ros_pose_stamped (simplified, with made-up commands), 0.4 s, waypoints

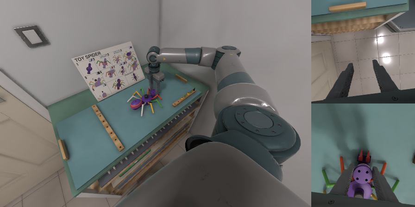R 563 -402 860, 0 0 -100, -100 -6 0, 47. L 510 363 928, 0 -1 -100, -100 -6 0, 50. Base. Head -39 49. Camera 115 -49 1388, 51 -41 -76, -63 -78 0
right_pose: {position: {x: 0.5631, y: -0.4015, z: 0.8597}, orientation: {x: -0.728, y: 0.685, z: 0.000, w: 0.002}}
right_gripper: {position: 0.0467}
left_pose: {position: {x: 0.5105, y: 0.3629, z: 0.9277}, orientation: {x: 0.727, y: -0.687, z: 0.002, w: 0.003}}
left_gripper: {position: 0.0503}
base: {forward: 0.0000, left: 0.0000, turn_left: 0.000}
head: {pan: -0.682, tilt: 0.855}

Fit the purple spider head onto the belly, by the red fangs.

right_pose: {position: {x: 0.5641, y: -0.3995, z: 0.8586}, orientation: {x: -0.729, y: 0.685, z: 0.000, w: 0.002}}
right_gripper: {position: 0.0369}
left_pose: {position: {x: 0.5103, y: 0.3629, z: 0.9278}, orientation: {x: 0.727, y: -0.687, z: 0.002, w: 0.003}}
head: {pan: -0.679, tilt: 0.856}
